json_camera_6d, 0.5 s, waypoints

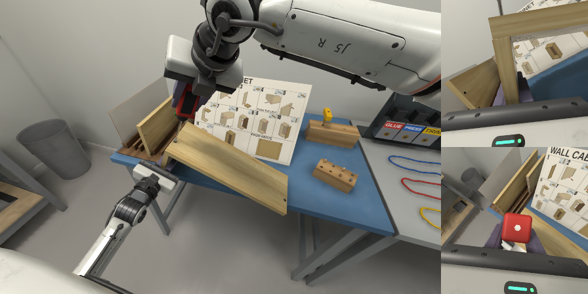R -85 -107 426, -41 21 89, 91 11 39, 42. L -156 3 636, 31 -65 70, 88 48 6, 16. Base. Camera 502, 0 -74 -67
{"right": {"position": [-0.085, -0.107, 0.426], "rotation": [0.018, -0.971, 0.238, 0.912, 0.113, 0.393], "gripper": 0.042}, "left": {"position": [-0.156, 0.003, 0.636], "rotation": [0.370, -0.592, -0.716, 0.876, 0.480, 0.056], "gripper": 0.016}, "base": [0.000, 0.000, 0.000]}

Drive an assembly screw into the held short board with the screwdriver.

{"right": {"position": [-0.087, -0.101, 0.434], "rotation": [0.042, -0.968, 0.247, 0.923, 0.132, 0.361], "gripper": 0.032}, "left": {"position": [-0.155, 0.004, 0.636], "rotation": [0.368, -0.602, -0.709, 0.882, 0.467, 0.062], "gripper": 0.000}, "base": [0.000, 0.000, 0.000]}
